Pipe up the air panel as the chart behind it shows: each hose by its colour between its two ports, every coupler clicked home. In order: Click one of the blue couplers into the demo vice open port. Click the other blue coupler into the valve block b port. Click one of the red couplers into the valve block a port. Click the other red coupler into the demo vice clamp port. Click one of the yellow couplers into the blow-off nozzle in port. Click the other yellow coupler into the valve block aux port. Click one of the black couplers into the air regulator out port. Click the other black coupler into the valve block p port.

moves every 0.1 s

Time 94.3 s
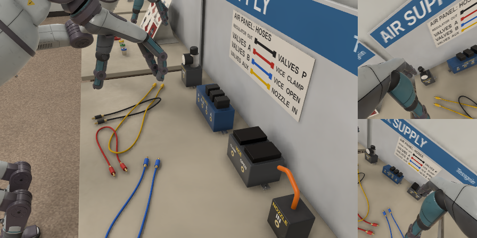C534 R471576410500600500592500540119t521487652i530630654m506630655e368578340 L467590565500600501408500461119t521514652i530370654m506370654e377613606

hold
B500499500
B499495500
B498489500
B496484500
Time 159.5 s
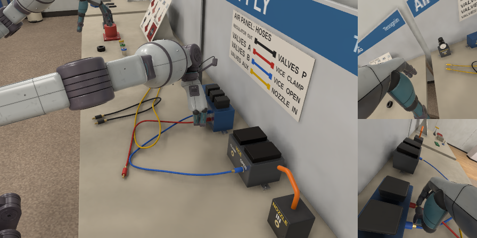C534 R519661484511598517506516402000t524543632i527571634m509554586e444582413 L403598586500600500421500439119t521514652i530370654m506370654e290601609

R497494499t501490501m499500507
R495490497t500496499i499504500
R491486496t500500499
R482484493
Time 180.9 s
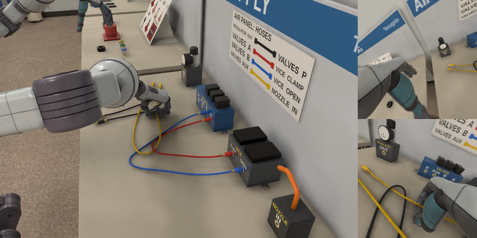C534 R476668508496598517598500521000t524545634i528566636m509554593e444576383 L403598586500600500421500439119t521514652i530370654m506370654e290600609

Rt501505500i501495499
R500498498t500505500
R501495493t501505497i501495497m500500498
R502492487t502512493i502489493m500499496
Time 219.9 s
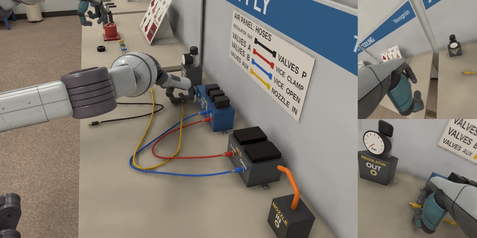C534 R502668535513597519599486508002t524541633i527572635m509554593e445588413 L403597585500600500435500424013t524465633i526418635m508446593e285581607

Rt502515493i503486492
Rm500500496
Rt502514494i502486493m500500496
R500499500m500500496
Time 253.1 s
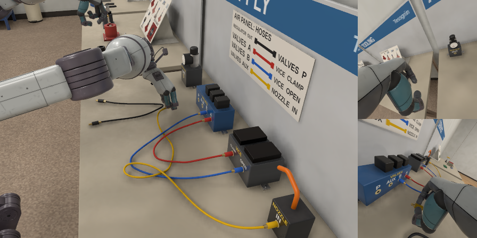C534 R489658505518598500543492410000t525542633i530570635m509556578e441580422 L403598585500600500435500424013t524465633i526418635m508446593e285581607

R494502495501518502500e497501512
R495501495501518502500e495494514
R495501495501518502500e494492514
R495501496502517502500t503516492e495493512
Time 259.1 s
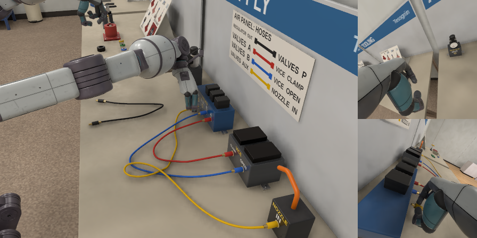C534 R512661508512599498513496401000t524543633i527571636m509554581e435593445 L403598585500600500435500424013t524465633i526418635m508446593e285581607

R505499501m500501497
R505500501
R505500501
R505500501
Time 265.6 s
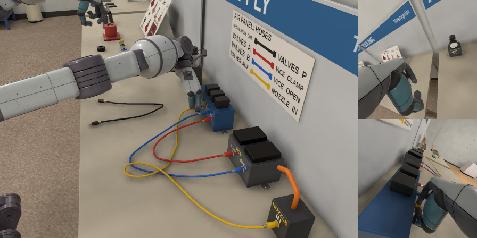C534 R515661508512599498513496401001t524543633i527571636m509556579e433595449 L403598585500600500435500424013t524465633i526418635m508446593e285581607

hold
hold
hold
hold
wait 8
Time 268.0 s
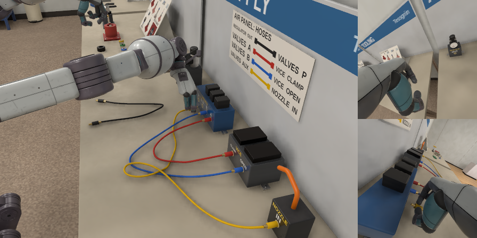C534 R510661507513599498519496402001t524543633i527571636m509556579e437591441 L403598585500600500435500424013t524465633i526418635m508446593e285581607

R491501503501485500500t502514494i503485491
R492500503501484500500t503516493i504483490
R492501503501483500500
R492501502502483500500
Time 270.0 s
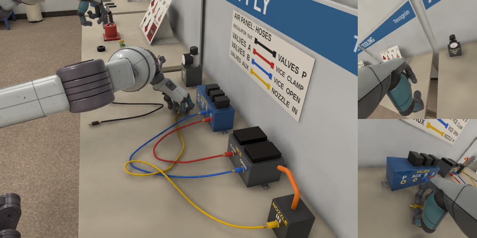C534 R499668512510598514582499443001t524542634i534570636m509556578e444583412 L403597585500600500435500424013t524465633i526418635m508446593e285581607

Rt500499500i501502500
Rt500497500i499505500m500499504
Rt500494500i495508500m500498509
Rt500492499i494510499m500499510
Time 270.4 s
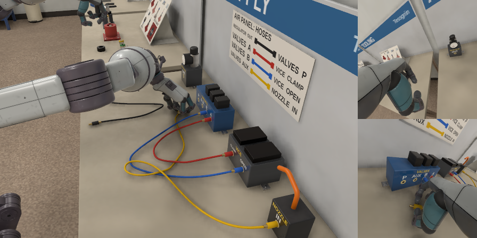C534 R499668512510598514582500443006t524539634i533575636m509554582e444583412 L403598585500600500435500424013t524465633i526418635m508446593e285581607

Rt500495499i494507499m500500509
Rm500500506
Ri497501500
hold
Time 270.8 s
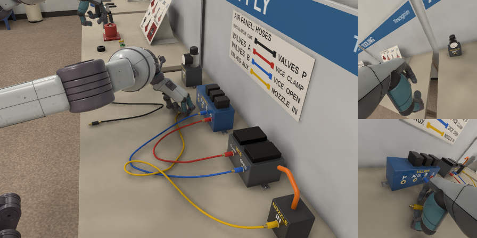C534 R499668512510598514582500443014t524534633i527582635m509554592e444583412 L403598585500600500435500424013t524465633i526418635m508446593e285581607

Rm500500501
R500499500
hold
R500498500
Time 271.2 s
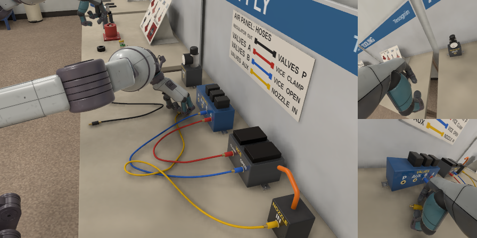C534 R499667512510598514582500443014t524534633i526582635m509554593e444582412 L403598585500600500435500424013t524465633i526418635m508446593e285581607

R500495500
R499490499e498490499
R495484494e498486492
R492481490
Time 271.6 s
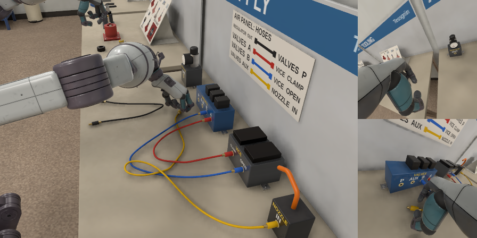C534 R498663511511598514582499443014t524534633i526582635m509554593e444579410 L403598585500600500435500424013t524465633i526418635m508446593e285581607

R492483488
R493489490
R496495494
R499498498
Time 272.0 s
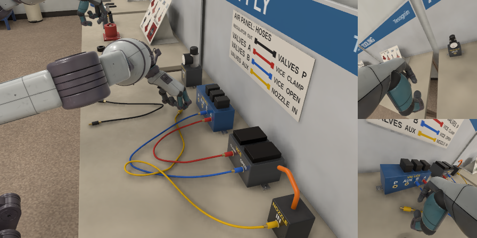C534 R495658506511598514582499443014t524534633i526582635m509554593e443575405 L403597585500600500435500424013t524465633i526418635m508446593e285581607

hold
hold
hold
R501502501500497500500
R502505503500493500500
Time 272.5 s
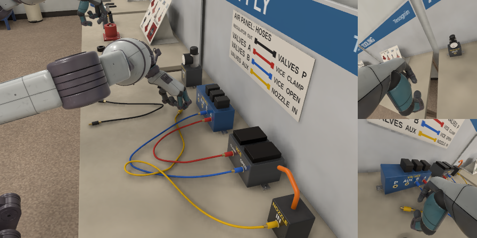C534 R495658507510598515583499445014t524534633i526582635m509554593e443575405 L403598585500600500435500424013t524465633i526418635m508446593e285581607

R505509505499488500500
R507510507500485500500
R506511507500486501500
R505511506500489500500
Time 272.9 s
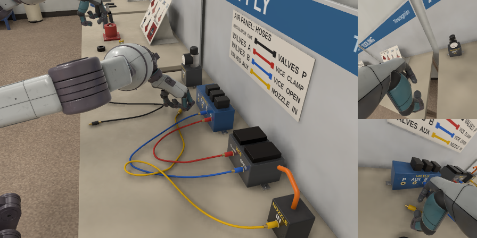C534 R497662509506599515592500462014t524534633i526582635m509554593e444578403 L403598585500600500435500424013t524465633i526418635m508446593e285581607

R503512504501493500500
R501512503501497500500
R501509502
R501506502t500501500i500498500
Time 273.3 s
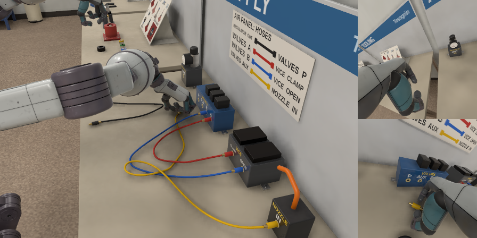C534 R498667511506599516595500468014t524534633i526582635m509554593e445581403 L403598585500600500435500424013t524465633i526418635m508446593e285581607

R500504501t500505500i500495500
Ri500495500
R500501500i501495500
R500501500i501495500
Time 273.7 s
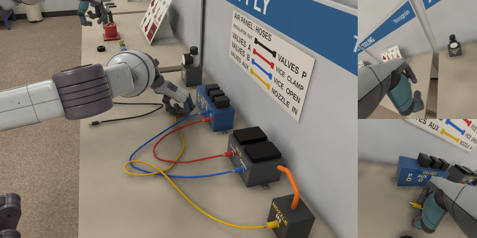C534 R498668511506599516595500468007t524538633i526577635m509554593e445582403 L403598585500600500435500424013t524465633i526418635m508446593e285581607

R500502500t500501500i501495500
Rt500502500i500495500
R500501500t500503500i500495500
R500501500t500499500i500499500
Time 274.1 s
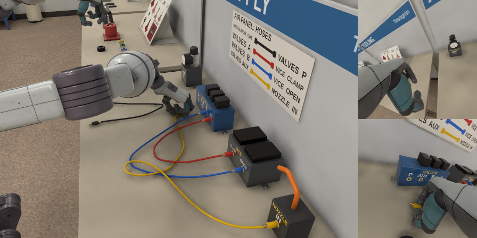C534 R498669511506599516595500468003t524540633i527572636m509554593e445582403 L403598585500600500435500424013t524465633i526418635m508446593e285581607

Rt500505498i501495497m500500498
Rt501511495i502490494m500500496
Rt502516493i503486492
Rt502514493m500500496
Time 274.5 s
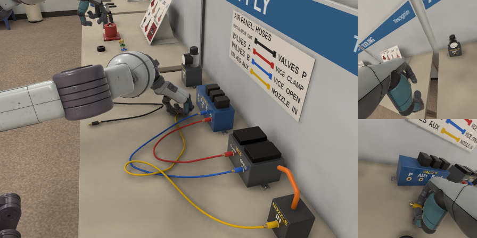C534 R498669511506599516595500468000t524541632i527570635m509554590e445582403 L403598585500600500435500424013t524465633i526418635m508446593e285581607

Rt502515494i502486493m500500496
Rm500500496
Rm500500496
R500500500t503515493i503486492m500500496
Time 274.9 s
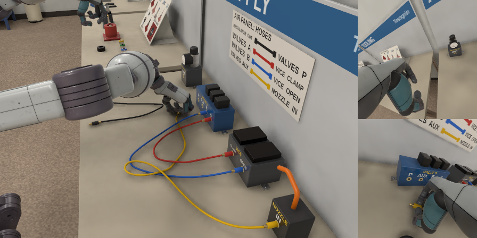C534 R498669511506599516595500468000t523542633i527570635m509554584e445582403 L403598585500600500435500424013t524465633i526418635m508446593e285581607

R500498500
R500494499m500500496
R499489499500502500500
R498486499500505500500
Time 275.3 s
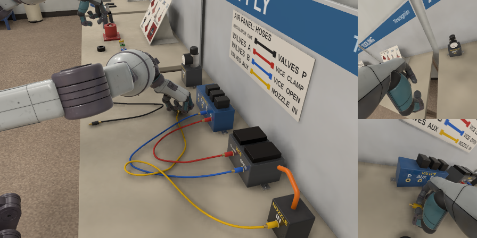C534 R498666511506599516594500466000t523542633i529569635m509554580e445581402 L403598585500600500435500424013t524465633i526418635m508446593e285581607

R496487499500509500500m500502499
R495490498499513499500
R493493497499516499500e497494516
R493494497499518500500e496493517
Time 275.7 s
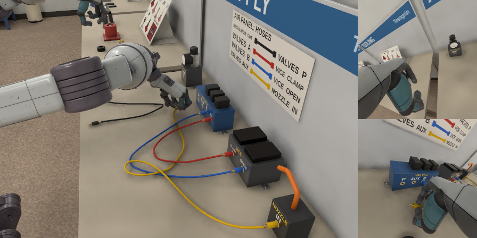C534 R496662510510598514587499450000t523542633i529569635m509556579e444578407 L403598585500600500435500424013t524465633i526418635m508446593e285581607

R493495497499519500500
R493495497499519500500
R493496496499518500500
R494497495499518500500
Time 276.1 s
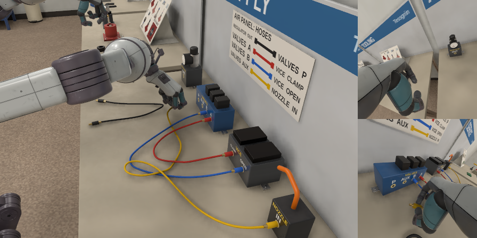C534 R493659508513598511569499428000t523542633i529569635m509556579e443577413 L403598585500600500435500424013t524465633i526418635m508446593e285581607

R494499496498519500500
R495499496498519500500
R495499495499518500500
R495500495499518500500
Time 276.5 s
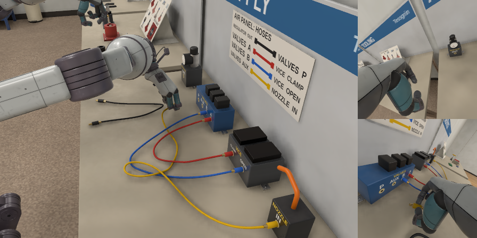C534 R491659506516599506547498412000t523542633i529569635m509556579e442579420 L403598585500600500435500424013t524465633i526418635m508446593e285581607

R495500495499519501500t504515493
R495500495499519501500
R496500495499517501500e495498515 Le501500500
R497500496499515500500e494492515
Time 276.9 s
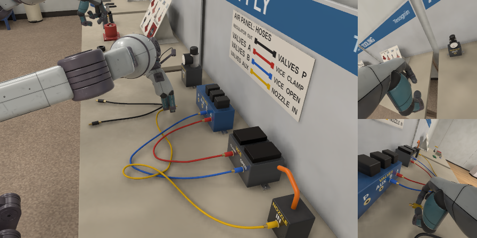C534 R489659503516599501521497402000t524542633i529569635m509556579e440581425 L403598585500600500435500424013t524465633i526418635m508446593e285581607

R497499498499511500500e495494512
R498500498499506500500
R500500500499503500500
hold
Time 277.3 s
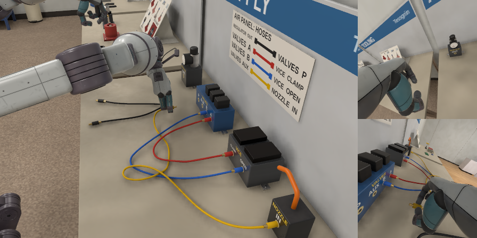C534 R488659502517599498510496401000t524542633i529569635m509556579e439579429 L403597585500600500435500424013t524465633i526418635m508446593e285581607

hold
hold
hold
R506500501500501501500t505515493
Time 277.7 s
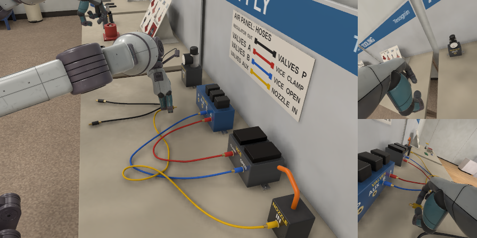C534 R488659502516599497510496401000t524542633i529569635m509556579e439580429 L403597585500600500435500424013t524465633i526418635m508446593e285581607

R515501502500502501500
R526503505500503501500
R534505507500504500500
R535504508500504500500
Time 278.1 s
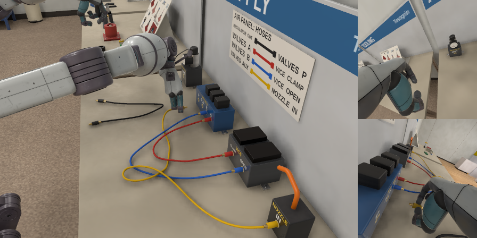C534 R500660505514599496504496400000t524542633i529569635m509556579e437585437 L403598585500600500435500424013t524465633i526418635m508446593e285581607

R533503507
R526501506501501499500
R517500505
R509499503
